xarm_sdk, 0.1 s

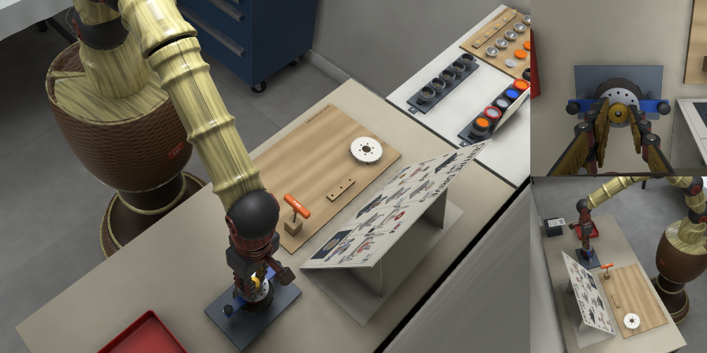R 679 -231 130, 0 0 -100, 10 100 0, 26. Base. Camera 908 -507 1039, -34 45 -83, 79 61 1
arm.set_servo_cartesian([678.7, -230.5, 130.5, -179.8, 0.0, 174.5])
arm.set_gripper_position(167)
base.move(0.0, 0.0, 0.0)

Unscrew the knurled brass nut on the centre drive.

arm.set_servo_cartesian([678.5, -230.0, 130.5, -179.8, -0.1, 180.5])
arm.set_gripper_position(130)
